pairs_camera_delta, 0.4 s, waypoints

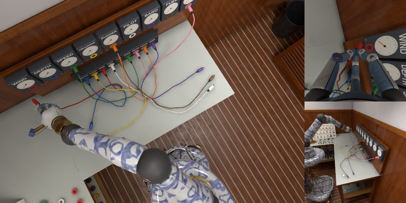R -452 26 949, -71 -35 61, 22 -94 -27, 0, tips 0 -7 149, 3 3 148, -7 5 149. Base. Camera 2018, 0 -18 -98

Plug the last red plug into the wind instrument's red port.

position x=-10 y=-15 z=+1 rotation rx=+3.4 ry=-0.6 rz=+17.3 grip=+8 thumb thumb_x=+0 thumb_y=+16 thumb_z=-9 index index_x=-16 index_y=-11 index_z=-12 middle middle_x=+18 middle_y=-11 middle_z=-12 | base forward=+0 left=+0 turn_left=+0.0
